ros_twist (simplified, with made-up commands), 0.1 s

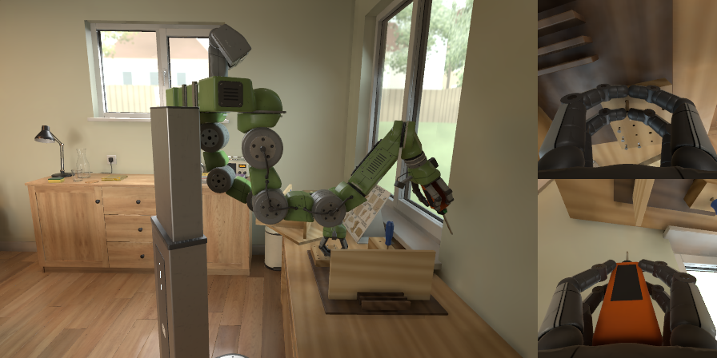R 589 -420 1102, 53 -19 -83, 34 94 1, 29, tips 19 -22 145, 18 23 144, -18 26 146, -18 -25 146. L 500 -67 789, 2 2 -100, -72 69 0, 0, tips 18 8 130, 18 -6 130, -18 -8 131, -18 8 131. Base. Camera -334 -966 1362, 49 85 -20, 87 -50 1

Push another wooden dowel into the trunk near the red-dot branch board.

right_twist: {linear: {x: 0.000, y: 0.000, z: 0.000}, angular: {x: 0.00, y: 0.00, z: 0.00}}
right_gripper: {position: 0.014}
right_thumb: {thumb_x: 0.000, thumb_y: 0.000, thumb_z: 0.000}
right_index: {index_x: 0.000, index_y: 0.000, index_z: 0.000}
right_middle: {middle_x: 0.000, middle_y: 0.000, middle_z: 0.000}
right_ring: {ring_x: 0.000, ring_y: 0.000, ring_z: 0.000}
left_twist: {linear: {x: 0.001, y: -0.001, z: 0.018}, angular: {x: 0.00, y: 0.00, z: 0.00}}
left_gripper: {position: 0.000}
left_thumb: {thumb_x: 0.000, thumb_y: 0.000, thumb_z: 0.000}
left_index: {index_x: 0.000, index_y: 0.000, index_z: 0.000}
left_middle: {middle_x: 0.000, middle_y: 0.000, middle_z: 0.000}
left_ring: {ring_x: 0.000, ring_y: 0.000, ring_z: 0.000}
cmd_vel: {linear: {x: 0.000, y: 0.000}, angular: {z: 0.00}}
